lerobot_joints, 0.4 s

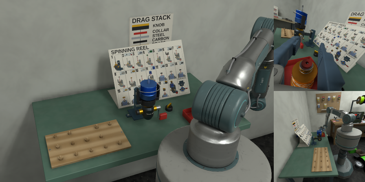R joints 39 69 97 66 96 13, 501 -92 132, 25 97 0, 97 -25 0, 56. Torso joints 253. Base. Camera -631 266 836, 85 -4 -52, -3 -100 2
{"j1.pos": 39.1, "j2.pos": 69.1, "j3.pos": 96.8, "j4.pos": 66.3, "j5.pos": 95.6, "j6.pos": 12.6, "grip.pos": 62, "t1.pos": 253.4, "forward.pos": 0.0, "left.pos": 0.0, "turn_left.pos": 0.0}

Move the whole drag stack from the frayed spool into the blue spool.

{"j1.pos": 39.1, "j2.pos": 73.7, "j3.pos": 93.5, "j4.pos": 66.1, "j5.pos": 94.9, "j6.pos": 11.4, "grip.pos": 58, "t1.pos": 253.3, "forward.pos": -0.2, "left.pos": 0.0, "turn_left.pos": 0.0}
